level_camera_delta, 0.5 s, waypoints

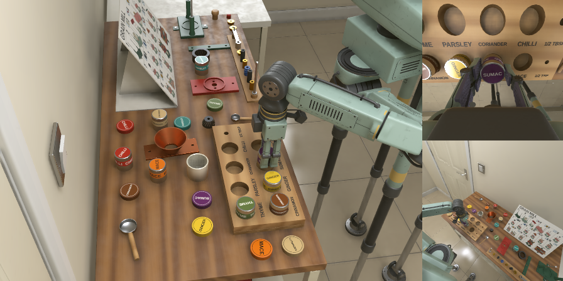R 155 890 871, -1 100 4, -13 -4 99, 44. Base. Camera 1817, 1 70 72, 100 -1 0

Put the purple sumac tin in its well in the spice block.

R500513502496500499491 B500500500
